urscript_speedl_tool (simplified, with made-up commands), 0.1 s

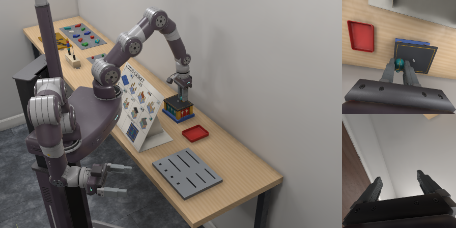R -173 962 1019, 99 7 -8, 9 -5 99, 94. L 37 1121 1804, 0 100 0, -52 0 86, 26. Base. Camera 1238, -1 56 83, 100 2 0

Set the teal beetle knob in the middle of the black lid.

right: speedl(in_tool([0.000, 0.000, 0.000, 0.00, 0.00, 0.00]), a=5)
right: rq_move(0)
left: speedl(in_tool([-0.008, 0.155, 0.010, 0.06, -0.04, -0.15]), a=5)
left: rq_move(211)
set_base([0.000, 0.000, 0.00])
